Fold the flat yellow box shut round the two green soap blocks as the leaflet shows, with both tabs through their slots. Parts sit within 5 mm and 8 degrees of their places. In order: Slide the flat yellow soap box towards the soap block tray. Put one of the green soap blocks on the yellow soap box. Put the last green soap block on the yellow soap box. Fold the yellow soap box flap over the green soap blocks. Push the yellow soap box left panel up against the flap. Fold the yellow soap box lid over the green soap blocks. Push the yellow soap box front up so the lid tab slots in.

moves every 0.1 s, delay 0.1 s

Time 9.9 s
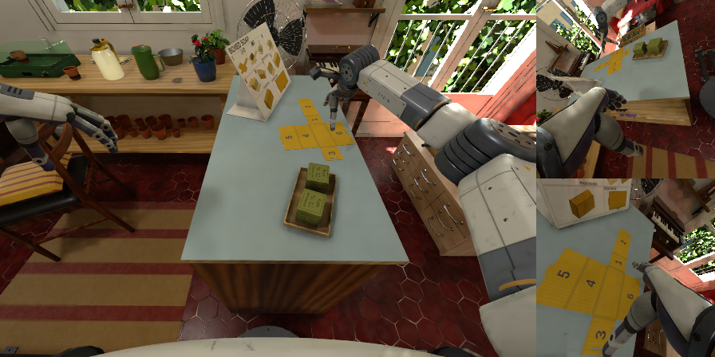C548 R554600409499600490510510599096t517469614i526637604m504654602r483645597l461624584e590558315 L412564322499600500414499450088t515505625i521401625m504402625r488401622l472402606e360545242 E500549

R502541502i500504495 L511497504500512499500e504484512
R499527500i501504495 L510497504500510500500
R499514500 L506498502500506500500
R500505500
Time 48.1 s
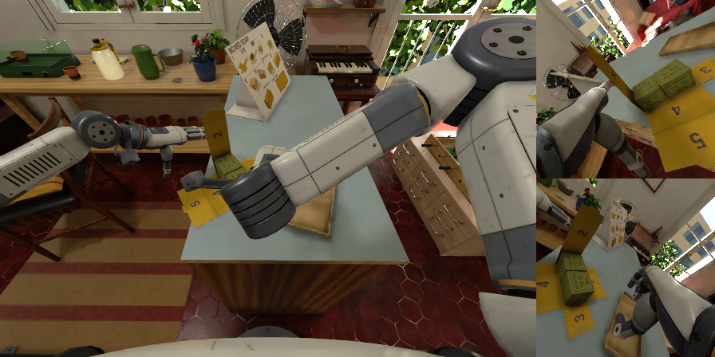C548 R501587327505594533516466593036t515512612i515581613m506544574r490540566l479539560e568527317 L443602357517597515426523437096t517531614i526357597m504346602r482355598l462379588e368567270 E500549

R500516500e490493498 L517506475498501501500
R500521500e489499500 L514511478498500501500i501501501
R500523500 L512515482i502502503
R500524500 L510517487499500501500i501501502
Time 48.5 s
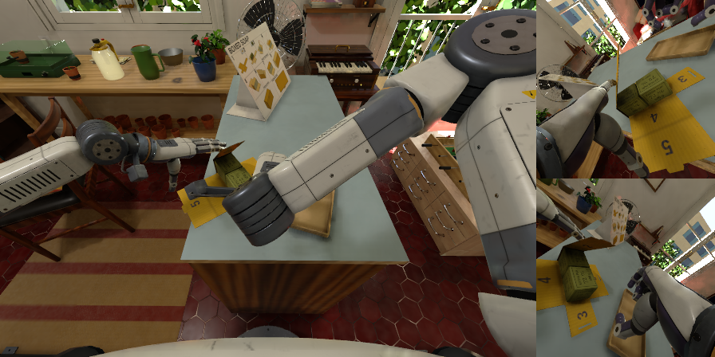C548 R501592327506594533516466593036t515512612i515581613m506544574r490540566l479539560e565525317 L451604346515598513425520436096t517531614i526357597m504346602r482355598l462378587e367566268 E500549

R500524500 L507516490499501501500i500499499
R500525500 L505515492499501501500
R500525500 L504513494
R500524500 L503512496
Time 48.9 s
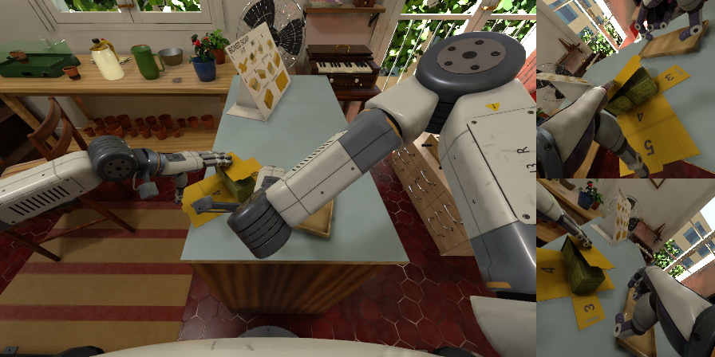C548 R501603327505594533516466593036t515512612i515581613m506544574r490540566l479539560e562531319 L454611341514598511425518436096t517531614i527357597m504346602r482355598l462378587e367568267 E500549

R500524499 L502511498
R500521500501500500500 L501510499
R500518500 L500509500m500501501
R501510500 L500507500499500501500
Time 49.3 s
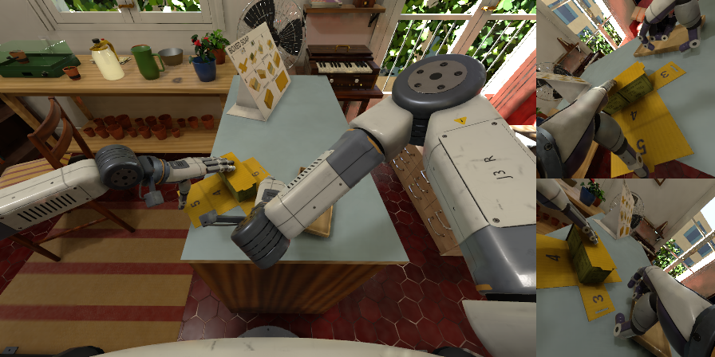C548 R501613327506594534516466593036t515512612i515581613m506544574r490540566l479539560e559538320 L455615340514598512425518437096t517531614i527357597m504345600r482355597l462378587e367570267 E500549

L500505500m501504504
Li500502502m501506507r500501500
R500500501 Li501502503m502507508
Lm502506507r500502502
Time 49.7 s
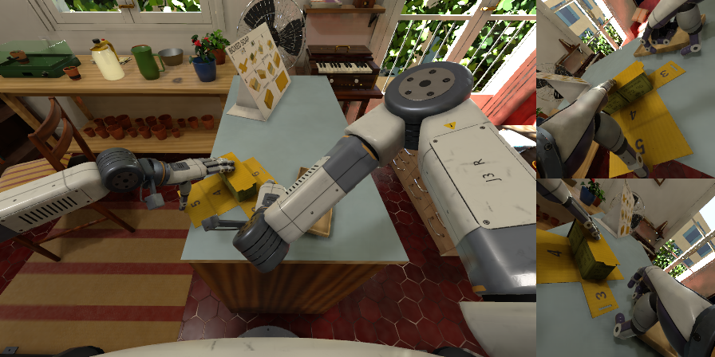C548 R501615327506594534516465592036t515512612i515581613m506544574r490540566l479539560e558539321 L455616340515598513425520437096t517531614i527356596m504344599r482354596l462378587e367570266 E500549

Li501503504m502506507r500502503
Lr499502504
R501500501 Li500501501
Li500498498m501506507r499503503
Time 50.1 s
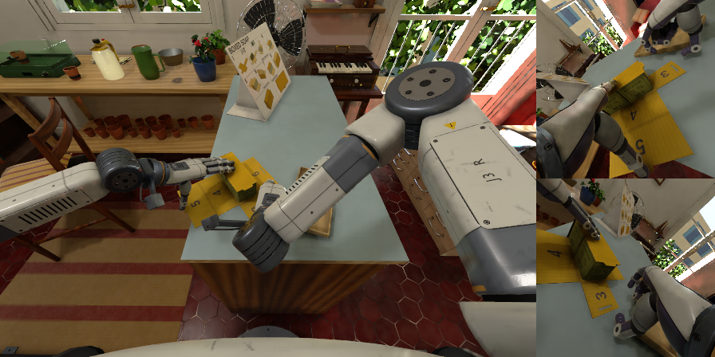C548 R501615327506594534516466592036t515512612i515581613m506544574r490540566l479539560e558539321 L455616340515598513425520437096t517531614i527357597m505345600r482355597l462378587e367570266 E500549

Li500498497r499499498
Li500498497m501507508r500498497
Li500499499r500498497
R499504502 Li500501502m501507508r501500499
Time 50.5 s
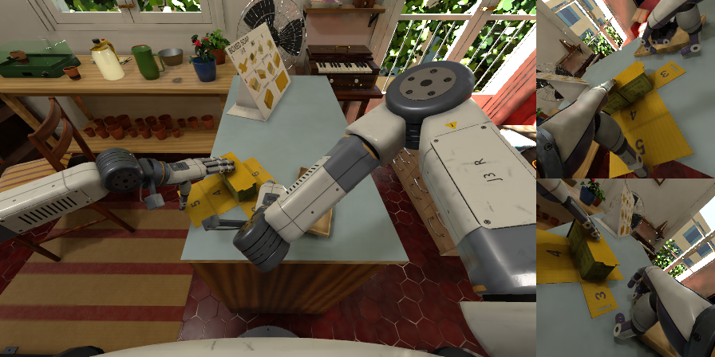C548 R501615327506594534516466592036t515512612i515581613m506544574r490540566l479539560e558539321 L455616340515598513425520437096t517531614i527355595m504345600r482354596l462378587e367570266 E500549

R498509504 Lr500501502
R497512505 Li500500499r500502502
R497510505 Li500498497r500502502
R497507504 Ll499498497
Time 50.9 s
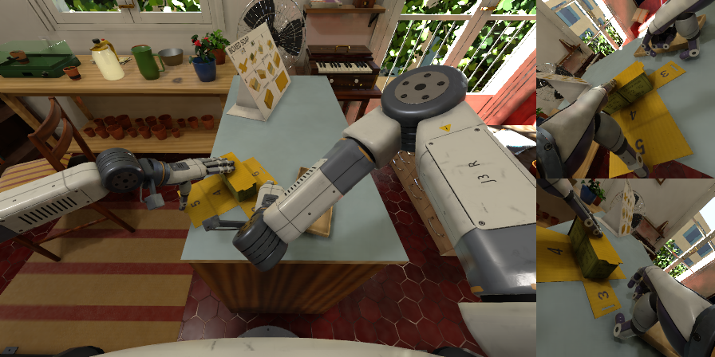C548 R500618328506594534516465592036t515512612i515581613m506544574r490540566l479539560e557541321 L455616340515598513425520437096t517531614i527355596m504344599r482354596l462378587e367570266 E500549

R497504505 Lr500502502
R496502506 Lr501502503
R496501506 Li500497497
R497498506 Lr501502503
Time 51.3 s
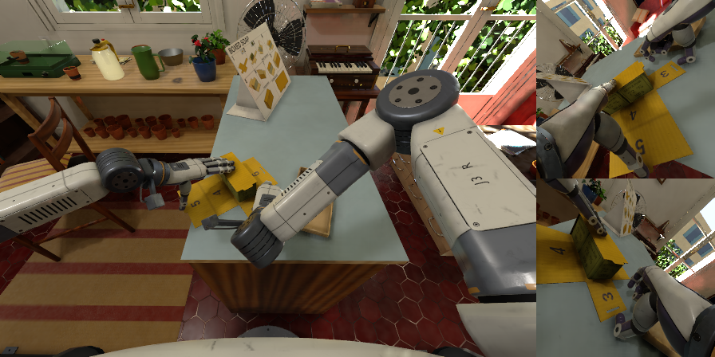C548 R499620330506594534516466593036t515512612i515581613m506544574r490540566l479539560e556542321 L455616340515598513425520437096t517531614i527355595m504345600r482355597l462378587e367570266 E500549

R498492506500501500500 Li500499499r501503503
R497487506 Li500503504r501503503
R496485507t504502499 Lr501503503
R495484508t505503499 Li500501502
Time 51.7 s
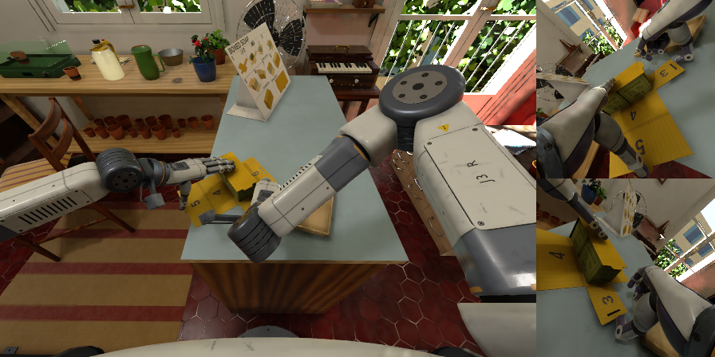C548 R498617331506594533516466593037t512510612i515581613m506544574r490540566l479539560e557540321 L455616341515598513425520437096t517531614i527354594m504345600r482355597l462378587e367570266 E500549

R494483510 Li500501500m503507507
R493484512t506503499 Li500499499r501502503
R492484515 Li500497497m504507508
R491487516t507502500 Li500497497m504506507
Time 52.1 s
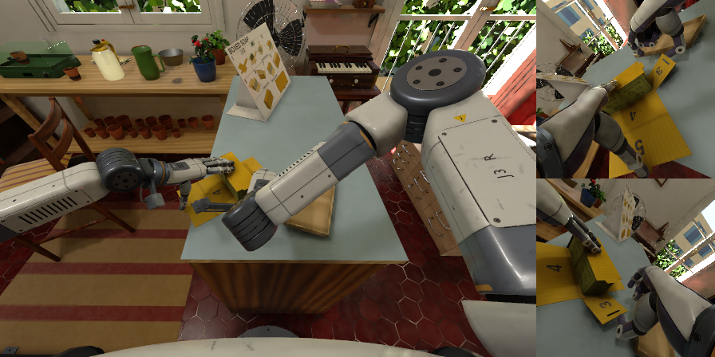C548 R496610334506594533516466593036t512511611i515581613m506544574r490540566l479539560e558535320 L455616341515598513425520436096t517531614i527356597m504346600r482356598l462378587e367570267 E500549

R490490517 Li500498497m504506507r501502502
R489492518t506501501 Lr501501500
R490495517t505500502 Li500502502r500499498
R490497515t504498502 Lm503507508r499500499
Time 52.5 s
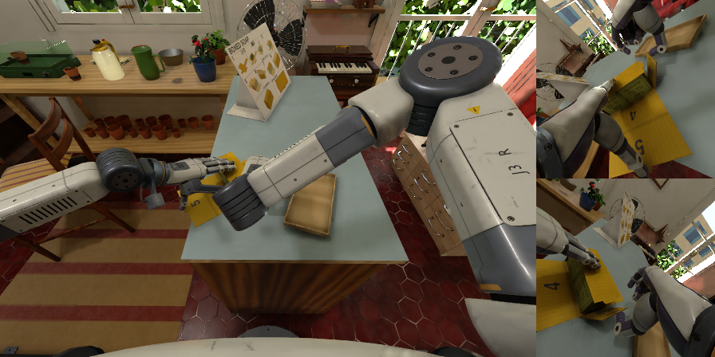C548 R492604339506594533516466593033t516514610i515581613m506544574r490540566l479539560e558532320 L455616341515598513425520436096t517531614i527354593m505345600r483355597l462378586e367570267 E500549

R491499513t501497502 Li500502503m502507508r499500500
R492500511t500495502 Lm501507508r498502503
R493501510t499495502 Li500501501m500506507
R495502509t500495502 Li500499498m500506507r499503503
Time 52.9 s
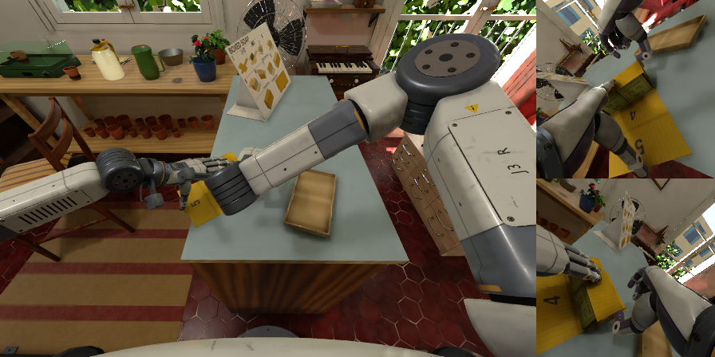C548 R489602344506594533517466593033t518515611i515581613m506544574r490540566l479539560e556531319 L455616341515598513425520436096t517531614i527355596m505345600r482355596l462377586e367570266 E500549

R497503506t501496502 Li500498497r501503504
Li500499499m502505506
Li500501501m503505505r503502503
Li500502503m503504505r503502502
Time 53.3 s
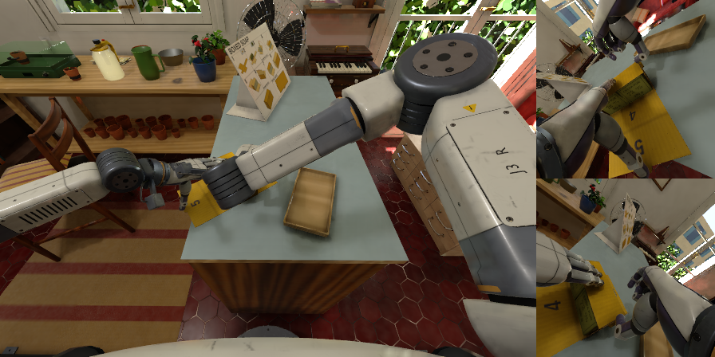C548 R487601346506594533516466593037t514511612i515581613m506544574r490540566l479539560e555531319 L455616341515598513425520437096t517531614i527354594m504345600r481355598l462377586e367570267 E500549

R500503502t504499501 L499503500m503504504r503498498
R500500500 L499498500i500501501m503505506r503497496
R501495498 L499493500i500500499m503504505
R503489496 L498489500i500500499m502506507r499499498
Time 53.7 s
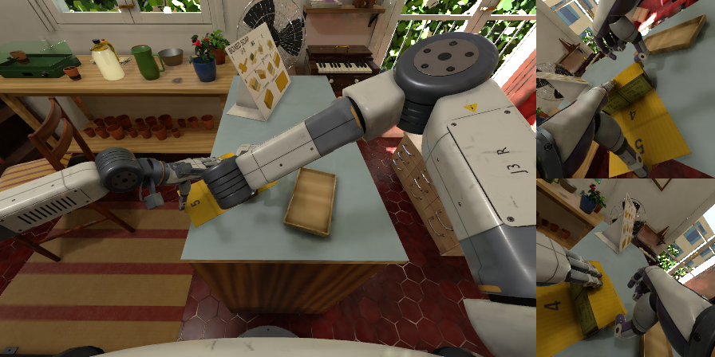C548 R487601346506594533516466593036t515511612i515581613m506544574r490540566l479539560e555531319 L455615340514598512425519436096t517531614i527356597m505345600r484353596l462377586e367570266 E500549

R510486499502496500500t500501500 L490487496500500500500i500501500m500503504r498502502
R519489506504491500500t498502499 L476485491501500499500i500501501m498499499r498503503
R524493513505487500500 L463488485502500499500m498497496
R525496517505485500500e545496492 L454494480502499498500i500501501m498497496l500498497
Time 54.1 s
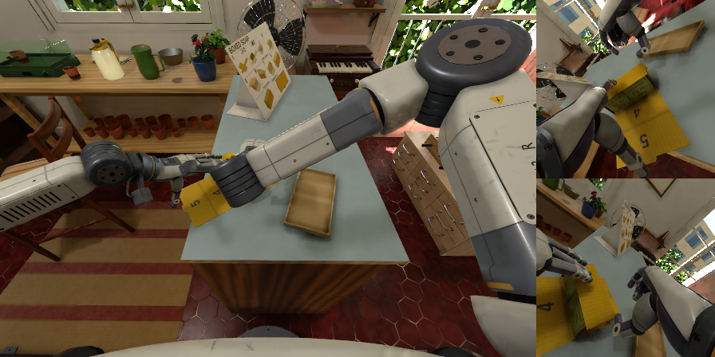C548 R492596346504593536511464593036t517511612i515581613m506544574r490540566l479539560e562527318 L450610338514598512425519436096t517531614i527357596m506348605r483354596l462377586e365566262 E500549

R521498518505483500500e546500491 L450501476501499498500i500500501r499500501
R515500518504482501500 L451507473501500498500m500497496
R510502519503482501500 L453511472501500498500i500499500
R507504520503483501500 L453513473501500498500m500497496r500500499
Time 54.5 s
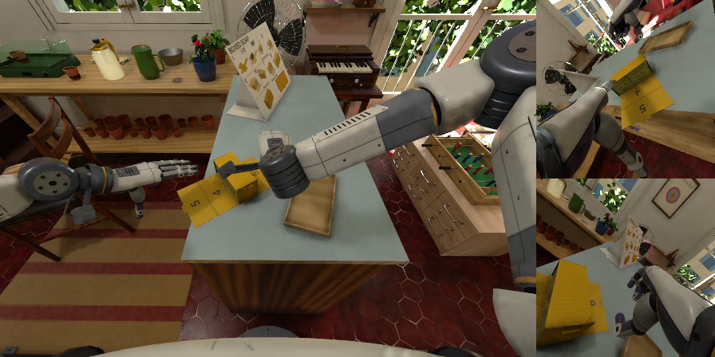C548 R500595354494590542489457590035t515512612i515581613m506544574r490540566l479539560e580526314 L430610328517597515426523436096t517531614i527357597m504348604r482355597l462377586e359553240 E500549

R505505521503482501500 L459518477i500500499m500497496r500499498e502483469
R502506520503482501500e533528493 L470527483501501499500i500498497r500500499
R502506520502482501500e540556492 L482531489r500500501
R504506522502483502500e536559490 L492530495i500497497
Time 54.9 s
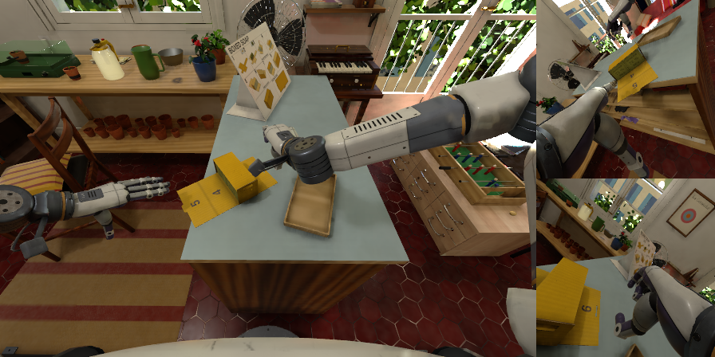C548 R501597362482589543467454582035t515512612i515581613m506544574r490540566l479539560e593531311 L414617319519597517427526437096t517531614i527357598m505348605r482354596l462377586e360545227 E500549

R505505520503486502500e522537491 L499521499i500497497
R503503514503488501500e511517494 L500511500i500497497r500499498
R500501508502492501500 L499503499r500497497
hold
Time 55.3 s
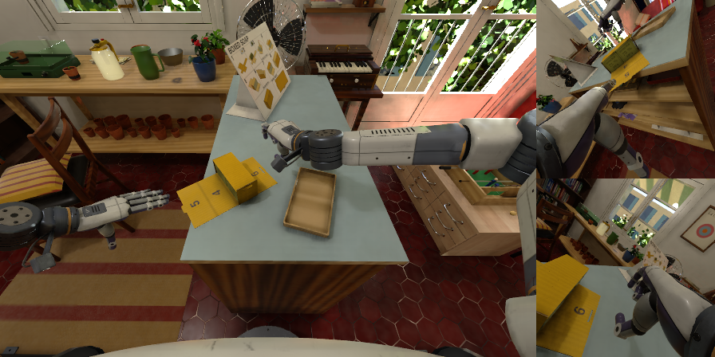C548 R502599369472587541450451571035t515512612i515581613m506544574r490540566l479539560e604547307 L411627317519597517426526437096t517531614i527355595m505348605r482355598l462377586e360547228 E500549

Li500502502
Lr500501501
R500500500 Lr500503503
Li500501501
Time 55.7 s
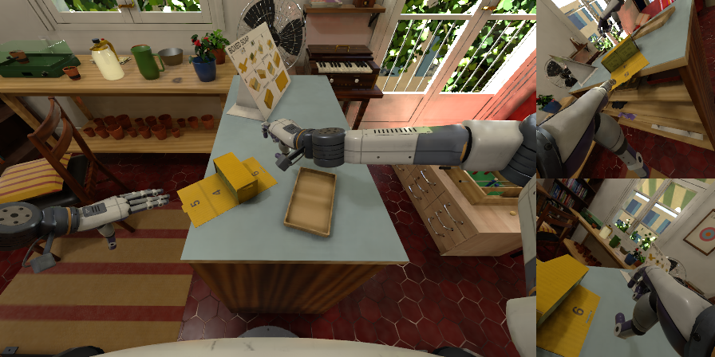C548 R502599370470587540449450570035t515512612i515581613m506544574r490540566l479539560e605548307 L411626317519597517426525437096t517531614i527356596m505348605r482353595l462377586e360547228 E500549

hold
R500500499
hold
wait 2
L501512501
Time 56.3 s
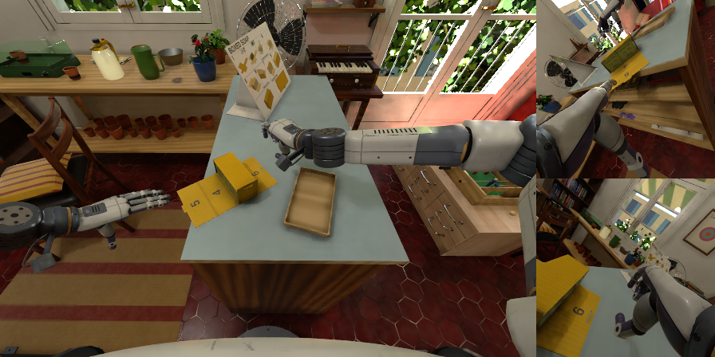C548 R502599370470587540449450570035t515512612i515581613m506544574r490540566l479539560e605548307 L411626317519597517426525437096t517531614i526357597m505348605r482356597l462377585e360547229 E500549

L502524502
L504532503
L507531506
L514520510
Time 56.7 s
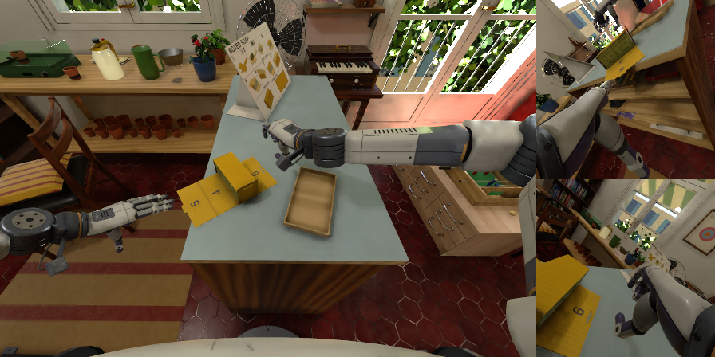C548 R502599370471587540449450570035t515512612i515581613m506544574r490540566l479539560e605548307 L412635318519597517426526437096t517531614i526357597m505348605r482356597l462377585e359551233 E500549

L520507513
L519492513l499498497
L515483510
L509475505
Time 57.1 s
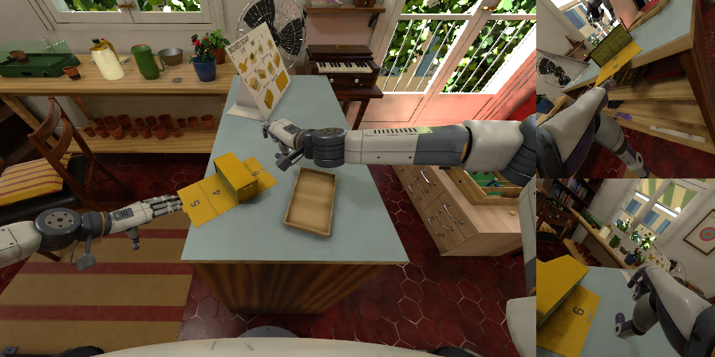C548 R502599370471587540449450570035t515512612i515581613m506544574r490540566l479539560e605548307 L419639323519597516426525437096t517531614i526357597m505348605r482356597l462377585e360555240 E500549

L506470501
L506467500
L509468500i501501501
L514468501500500499500i501501502
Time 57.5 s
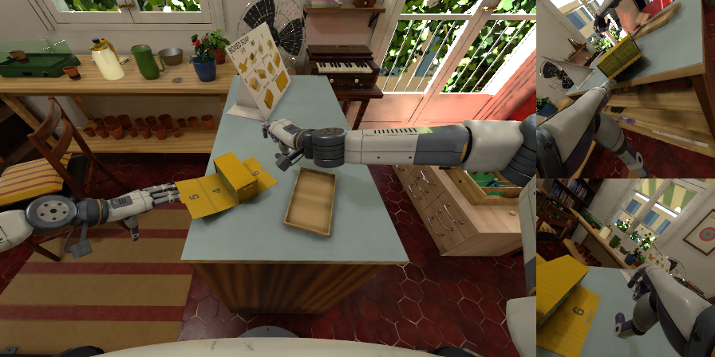C548 R502599370470587540449450570035t515512612i515581613m506544574r490540566l479539560e605548307 L423627324519597517426525437096t517531614i526357597m505348605r482356597l462376585e359553237 E500549

L518468502i501502503
L522469504500500500500i500500501
R499500500e500507500 L526473506i500499499
R495501504503498503500e506535496 L527478507499500501500i500498497m500497496
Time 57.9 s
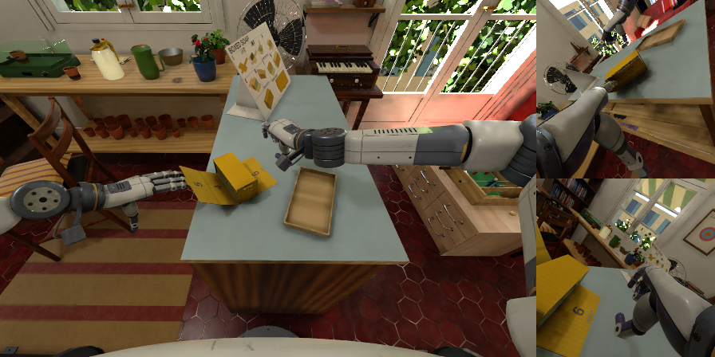C548 R502599370470587540449450570035t515512612i515581613m506544574r490540566l479539560e605548307 L430614325519597517427525437096t517531614i527358599m504349605r482356597l462376585e359552237 E500549

R493503508506496505500e506566491 L526481508i500497497
R496505511506492505500e503561489 L526485511
R496505511504488503500e501527494 L528488513499500501500m500497497
R493503510502484502500 L527492515m501497496
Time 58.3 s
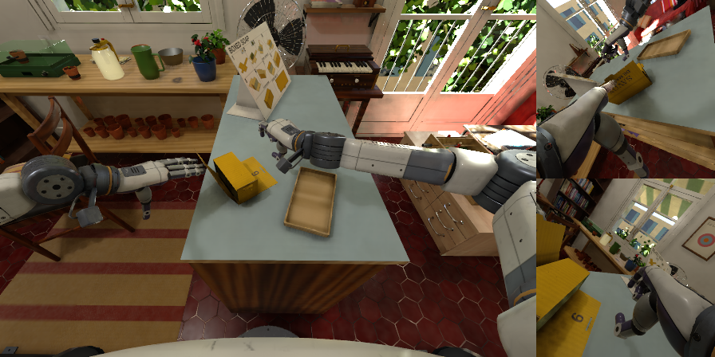C548 R499600373464583543447444564035t515512612i515581613m506544574r490540566l479539560e606567304 L440605328518597516426524437096t517531614i527356596m504349606r482356597l462376584e360555245 E500549

R490503508501482501500 L525496516499500501500i500501501l499498497
R491503507501482501500 L523503515499500501500m501497496e509509532
R491503506500482501500 L521508514499500502500e510509530
R493504507499482500500 L516513511499500502500m500497496l499498497e510509524
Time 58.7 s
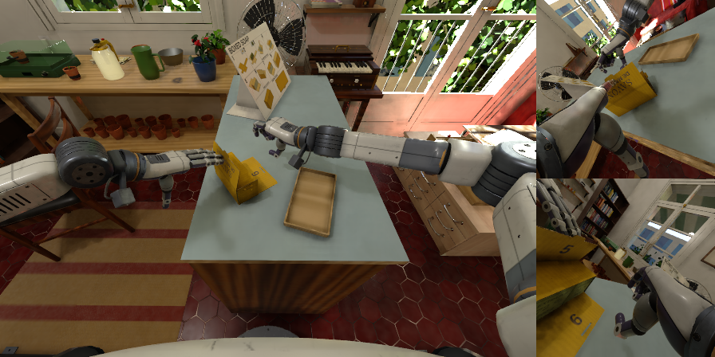C548 R495601376453581535434441547035t515512612i515581613m506544574r490540566l479539560e604560307 L451604335517598514426521436096t517531614i527356596m505347603r482356597l462375584e363560259 E500549

R493504508499482498500 L512516508498500502500m500498496e507507518
R492507507499483496500 L508517505m500498497e507508513
R491511505498484494500 L506515504499500501500m499501501e505508509
R492516504497486491500 L505513503m499503504e504505507
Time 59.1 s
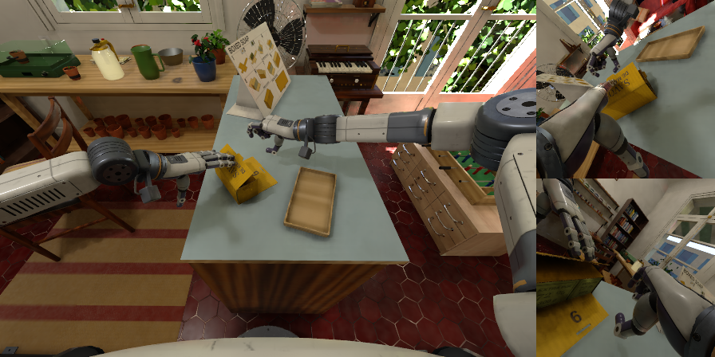C548 R492603378447582521423443530035t515512612i515581613m506544574r490540566l479539560e591543314 L457610339514598512426518436096t517531614i527356597m505344598r482356597l461374582e366564268 E500549

R493520503496488488500 L505511503m499503504
R494521502496491487500 L503510503m499503504
R495520502497493486500 L502510502m500503504
R496514501498496490500 L501507501
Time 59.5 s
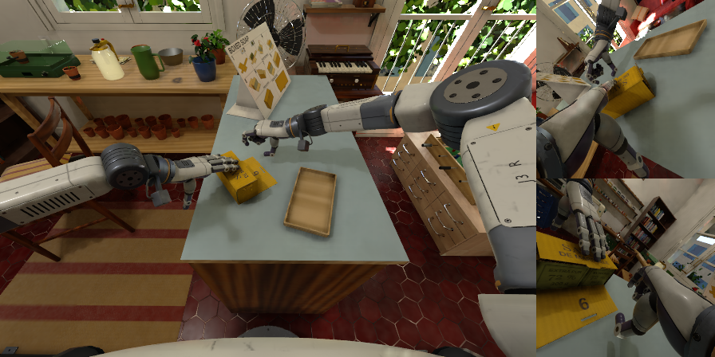C548 R489611379458590508411457517035t515512612i515581613m506544574r490540566l479539560e574538319 L458614340514598511426518436096t517531614i527356597m504346600r482356597l461374582e368566270 E500549

R498506501499498495500 Li499501501m501503504r500501502
Li499501501m502504505r501502503
Lm502505506
R500501500 L500504500m502507508r501503503
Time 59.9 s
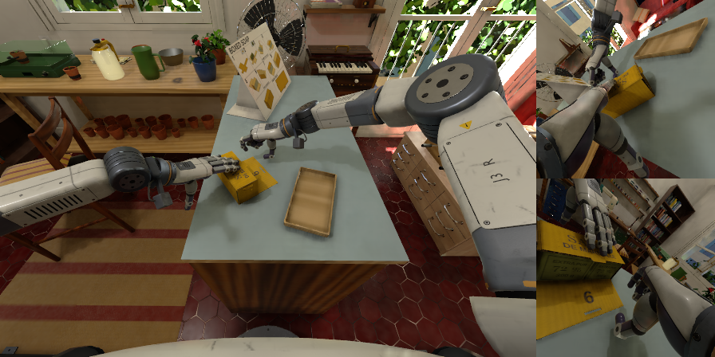C548 R489615380467594505407466514035t515512612i515581613m506544574r490540566l479539560e567537320 L459615340515598513426520436096t517531614i527356596m504345600r482355597l461374582e368566270 E500549

Li499501501
Li499502502r500502502
R500501501 Lm501506506
Li500501501m501505506r499500501
R500501501 Lm500505505
Li501500500m500506506r499500500
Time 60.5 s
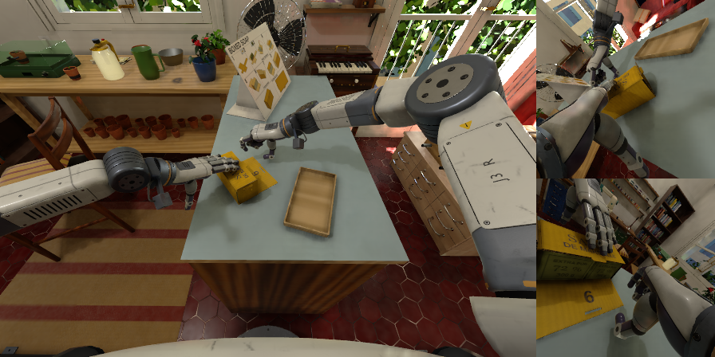C548 R489615380466594505407466514035t515512612i515581613m506544574r490540566l479539560e567537320 L459615341515598513426520436096t517531614i526357597m505346601r482356598l461374582e368566270 E500549

Li501501501m500505505r499498497
R500502500 Li501501502m500506507
R497507499 Li501502503m500505506
R495511498 Lr500497496
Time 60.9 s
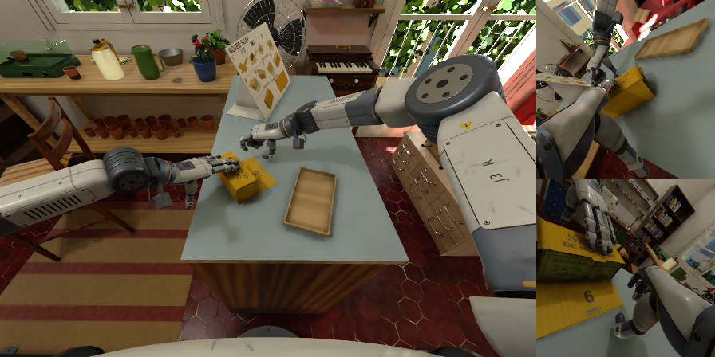C548 R489615380467594505407466514035t515512612i515581613m506544574r490540566l479539560e567537320 L459615341515598513426520436096t517531614i527357597m504346600r482355598l461374582e368566270 E500549

R495511497 Li500502502m501506507
R497508498 Li501499499m501507508r501497496
R496505498 Li501498497
R495503497 Li500498497m501506507r500497496
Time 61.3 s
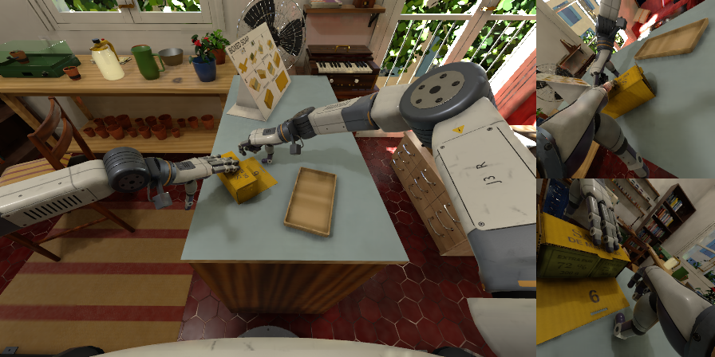C548 R487619378467594505407466514035t515512612i515581613m506544574r490540566l479539560e566540320 L459615341515598513426520436096t517531614i527357597m504345601r482354596l461374582e368566270 E500549

R494501496 Li500497497m501505506
R495500497 Li499497497m500504505r499498498
R495495498t501500500 Li499497497m500502503
R495490497500500501500 Li500500499m501500500r500501502
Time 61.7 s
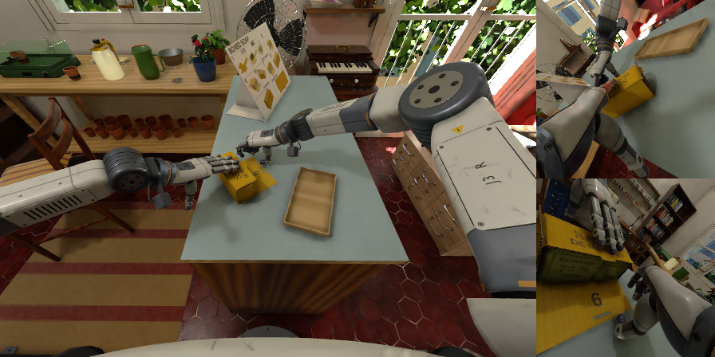C548 R485620377467594505407466514036t513511612i515581613m506544574r490540566l479539560e566539320 L459615340515598513426520436096t517531614i527354594m504345600r482351593l461374582e368566270 E500549

R494485497t503501499 Lm501498497r500503503
R493483496 Li500503503m501497496r500502502
R491483494t505502499 Lm500497496r500498497
R489483493 Lm500497496
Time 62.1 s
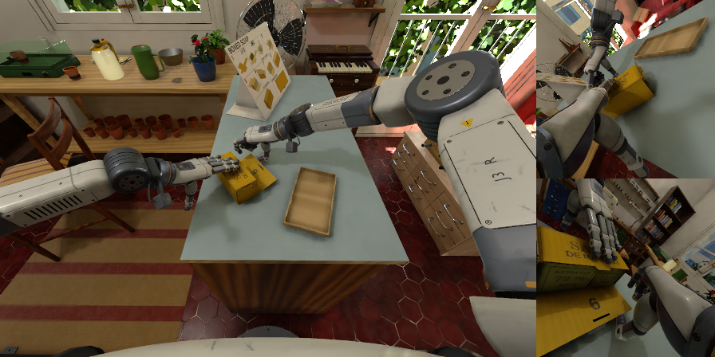C548 R484614376466594506407466514037t512511612i515581613m506544574r490540566l479539560e566535319 L459616340515598513426520436096t517531614i527355594m505343597r482354596l461374582e368566270 E500549

R487484491t505502500 Li500502504m499500500
R489484493t500501500 Lm500502503r500497496
R489486492t499500500 Lm500503505
R488488492t498499500 Li500502503r500498496
